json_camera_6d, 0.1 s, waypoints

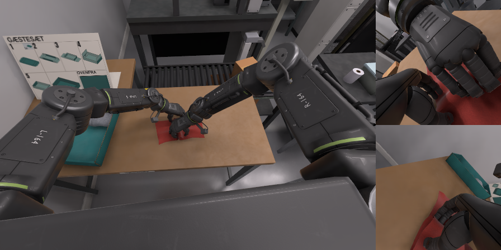R -37 48 729, -1 50 87, -99 14 -9, 34, tips 14 14 105, 17 61 105, 3 61 105, -11 62 102, -23 63 92. L -53 -24 770, 2 49 87, -99 15 -7, 35, tips 14 -14 105, 17 -62 105, 4 -61 105, -11 -61 102, -23 -63 92. Base. Head -7 60. Camera 1470, 0 -50 -87
{"right": {"position": [-0.037, 0.048, 0.729], "rotation": [0.165, 0.857, -0.488, -0.986, 0.140, -0.089], "gripper": 0.034, "thumb": [0.014, 0.014, 0.105], "index": [0.017, 0.061, 0.105], "middle": [0.003, 0.061, 0.105], "ring": [-0.011, 0.062, 0.102], "little": [-0.023, 0.063, 0.092]}, "left": {"position": [-0.053, -0.024, 0.770], "rotation": [0.167, 0.857, -0.488, -0.986, 0.153, -0.069], "gripper": 0.035, "thumb": [0.014, -0.014, 0.105], "index": [0.017, -0.062, 0.105], "middle": [0.004, -0.061, 0.105], "ring": [-0.011, -0.061, 0.102], "little": [-0.023, -0.063, 0.092]}, "base": [0.000, 0.000, 0.000], "head": [-0.119, 1.050]}

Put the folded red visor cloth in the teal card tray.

{"right": {"position": [-0.037, 0.049, 0.733], "rotation": [0.166, 0.857, -0.488, -0.986, 0.135, -0.098], "gripper": 0.010, "thumb": [0.016, 0.032, 0.105], "index": [0.018, 0.053, 0.106], "middle": [0.003, 0.052, 0.106], "ring": [-0.011, 0.053, 0.103], "little": [-0.024, 0.052, 0.092]}, "left": {"position": [-0.053, -0.022, 0.772], "rotation": [0.167, 0.857, -0.488, -0.986, 0.159, -0.056], "gripper": 0.033, "thumb": [0.015, -0.017, 0.104], "index": [0.017, -0.061, 0.105], "middle": [0.003, -0.062, 0.105], "ring": [-0.011, -0.061, 0.102], "little": [-0.023, -0.063, 0.092]}, "base": [0.000, 0.000, 0.000], "head": [-0.123, 1.049]}
